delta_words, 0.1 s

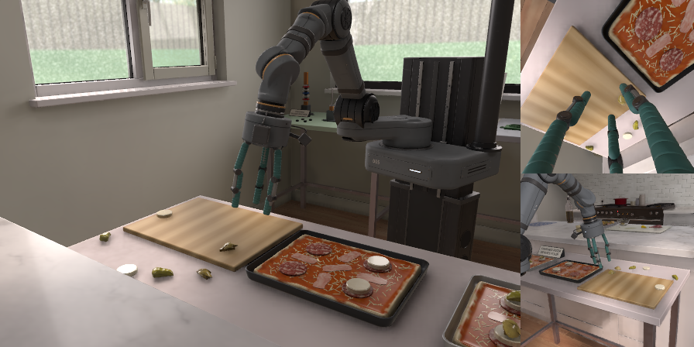R -22 320 880, -20 98 -6, 74 11 -66, 67. Base. Camera 421, -1 28 96, 100 2 0

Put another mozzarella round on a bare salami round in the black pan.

R left 47 down 1 away 29 tipleft 1 B500500500
